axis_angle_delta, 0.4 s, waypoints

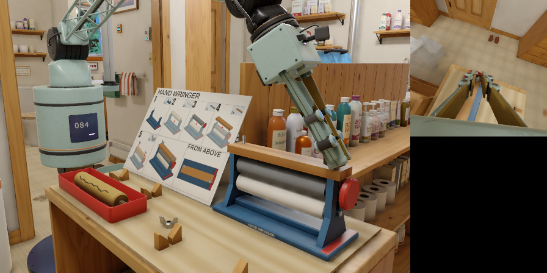R 1252 -13 200, 50 11 -86, 22 -98 0, 17. Camera 1518 -587 358, -71 67 -21, 68 73 0

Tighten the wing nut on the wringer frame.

position: 0.1 -0.1 0.0; rotation: -0.01 0.00 -1.00 15.7; gripper: 0.8
